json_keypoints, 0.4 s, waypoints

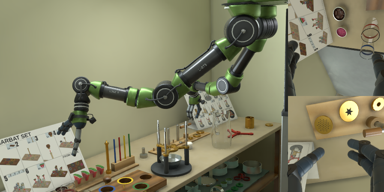R 556 -565 121, 6 2 -100, 34 94 4, 41, tips 0 -29 145, 12 29 147, -12 28 147. L 728 505 276, 47 14 -87, -80 49 -35, 126, tips 0 75 145, 12 -74 147, -12 -74 147. Base. Camera -222 1636 744, 45 -87 -20, -89 -45 -5
{"right": {"points": [548.4, -567.1, 240.6, 545.1, -593.8, 119.7, 566.0, -536.7, 121.9], "thumb": [0.0, -29.5, 145.3], "index": [11.5, 28.5, 146.8], "middle": [-11.5, 28.4, 146.6]}, "left": {"points": [671.9, 488.0, 380.6, 669.8, 540.8, 250.5, 786.4, 469.2, 301.6], "thumb": [0.0, 75.2, 145.4], "index": [11.5, -74.1, 146.5], "middle": [-11.5, -74.1, 146.5]}, "base": [0.0, 0.0, 0.000]}

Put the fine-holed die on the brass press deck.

{"right": {"points": [519.1, -582.3, 193.5, 507.9, -610.3, 73.3, 531.3, -553.7, 73.6], "thumb": [0.0, -29.9, 145.2], "index": [11.5, 28.8, 146.8], "middle": [-11.5, 28.8, 146.7]}}
